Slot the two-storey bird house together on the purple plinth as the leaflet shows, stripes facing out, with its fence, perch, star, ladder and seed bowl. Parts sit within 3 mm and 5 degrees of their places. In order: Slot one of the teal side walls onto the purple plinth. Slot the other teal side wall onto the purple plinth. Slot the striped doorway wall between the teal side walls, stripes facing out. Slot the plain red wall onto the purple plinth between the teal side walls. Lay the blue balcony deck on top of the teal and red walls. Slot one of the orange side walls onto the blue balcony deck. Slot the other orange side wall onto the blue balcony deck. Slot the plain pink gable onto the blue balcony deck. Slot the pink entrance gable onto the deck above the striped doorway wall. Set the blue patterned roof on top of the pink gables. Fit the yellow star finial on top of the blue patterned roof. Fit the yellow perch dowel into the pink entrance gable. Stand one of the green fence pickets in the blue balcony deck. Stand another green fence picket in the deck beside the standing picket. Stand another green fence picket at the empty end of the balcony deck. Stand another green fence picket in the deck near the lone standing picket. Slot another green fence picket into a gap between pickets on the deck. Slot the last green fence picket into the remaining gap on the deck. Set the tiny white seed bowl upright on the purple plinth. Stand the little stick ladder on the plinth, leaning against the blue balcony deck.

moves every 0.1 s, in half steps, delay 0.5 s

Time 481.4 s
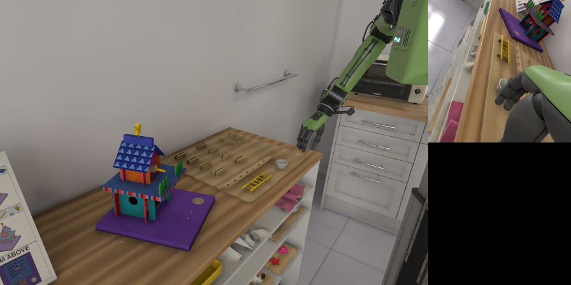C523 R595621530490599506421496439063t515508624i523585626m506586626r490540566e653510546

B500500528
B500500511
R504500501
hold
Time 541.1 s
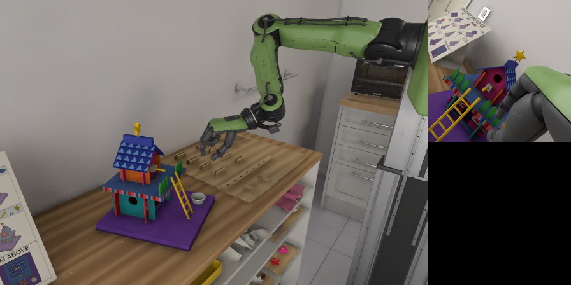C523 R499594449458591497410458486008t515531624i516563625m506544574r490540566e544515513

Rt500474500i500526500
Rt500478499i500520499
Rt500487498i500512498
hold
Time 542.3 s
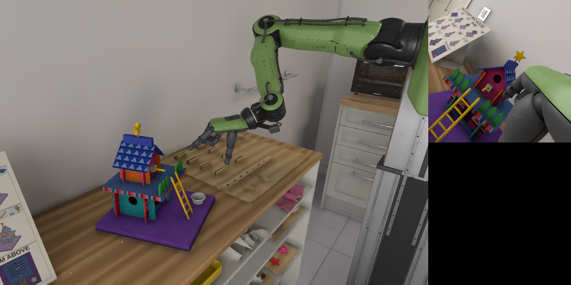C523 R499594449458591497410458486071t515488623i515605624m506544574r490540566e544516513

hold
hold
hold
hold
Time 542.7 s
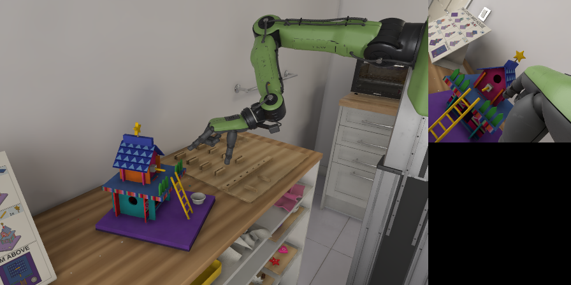C523 R499594449458591497410458486071t515488623i515605624m506544574r490540566e544516513

hold
hold
hold
hold
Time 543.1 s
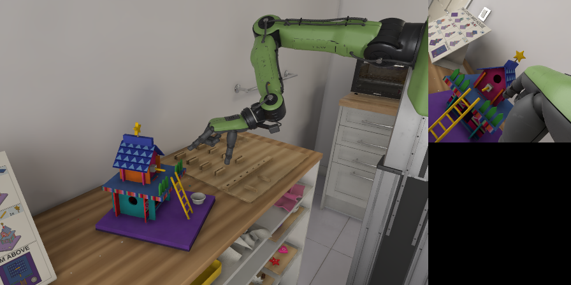C523 R499594449458591497410458486071t515488623i515605624m506544574r490540566e544516513

done
